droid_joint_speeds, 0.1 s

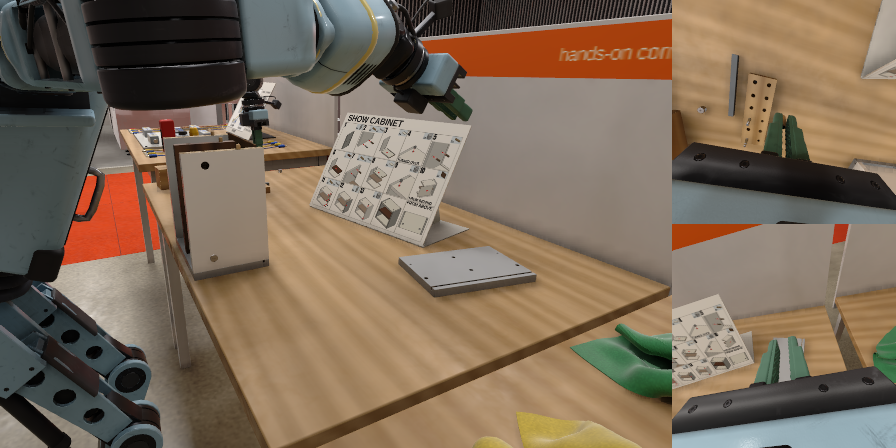R joints 111 78 -82 116 52 -46 47, 594 -392 1083, 86 8 -50, 9 -100 0, 14. L joints 113 61 -96 88 93 -78 27, 537 401 907, 4 -8 -100, 1 -100 8, 6. Torso joints 430. Base. Camera 102 -904 1139, 45 83 -33, 88 -48 1

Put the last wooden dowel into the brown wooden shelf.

[0.00, 0.00, 0.00, 0.01, 0.00, -0.01, 0.00, 0.88, 0.11, 0.11, 0.22, 0.67, 0.16, -0.09, 0.56, 1.00, 0.000, 0.000, 0.000, 0.00]
